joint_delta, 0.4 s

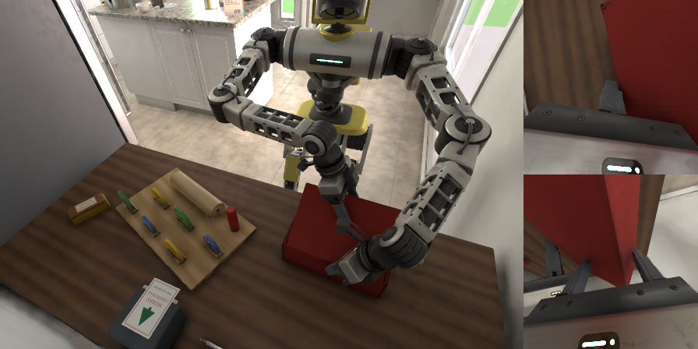R joints 82 4 -85 80 -95 66 -12, 448 145 958, 6 46 -89, -100 6 -3, 76. L joints 80 26 -95 48 121 -69 -107, 584 139 880, -3 -51 -86, -87 44 -24, 0. Torso joints 417. Base. Camera 914 131 1519, -64 -30 -71, -37 93 -6

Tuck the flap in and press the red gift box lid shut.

R482496488481485480487499 L499499501497501497498500 B500500500
